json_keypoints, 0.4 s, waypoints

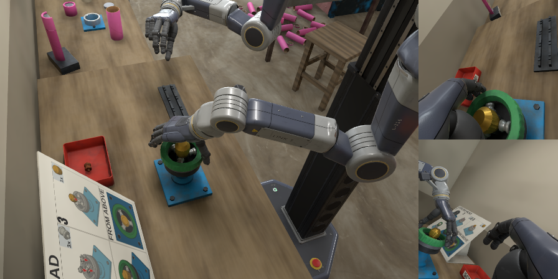R 396 -293 207, 30 69 -65, 42 52 74, 54, tips 15 12 125, 24 81 125, 6 82 125, -10 40 66, -22 39 59. L 425 -7 121, -1 0 -100, -64 77 0, 96, tips 15 19 119, 21 -112 121, 4 -113 122, -12 -113 118, -28 -110 98. Base. Camera 578 496 761, -26 -61 -75, -94 33 6
{"right": {"points": [360.3, -376.3, 285.3, 380.7, -312.2, 179.2, 412.2, -273.7, 234.6], "thumb": [14.7, 12.1, 124.5], "index": [23.8, 81.3, 125.5], "middle": [6.3, 81.8, 124.9], "ring": [-9.9, 39.9, 65.9], "little": [-21.8, 38.6, 59.2]}, "left": {"points": [425.9, -7.2, 241.4, 388.0, 37.3, 121.7, 462.2, -51.8, 121.2], "thumb": [15.5, 18.8, 119.3], "index": [20.8, -112.2, 120.9], "middle": [4.4, -112.9, 122.2], "ring": [-12.1, -113.2, 117.9], "little": [-28.0, -110.1, 98.2]}, "base": [0.0, 0.0, 0.000]}

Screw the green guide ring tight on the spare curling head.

{"right": {"points": [360.6, -376.3, 285.1, 381.0, -312.2, 179.0, 412.5, -273.7, 234.5], "thumb": [14.4, 11.4, 124.9], "index": [23.8, 81.5, 125.5], "ring": [-9.9, 40.0, 66.1], "little": [-21.6, 38.6, 59.2]}, "left": {"points": [428.6, -9.4, 240.8, 370.7, -2.5, 120.9, 485.8, -17.5, 120.6], "thumb": [15.6, 18.9, 119.3], "index": [20.6, -112.4, 120.6], "middle": [4.4, -112.9, 122.3], "little": [-28.0, -110.3, 98.6]}, "base": [0.1, 0.0, 0.000]}
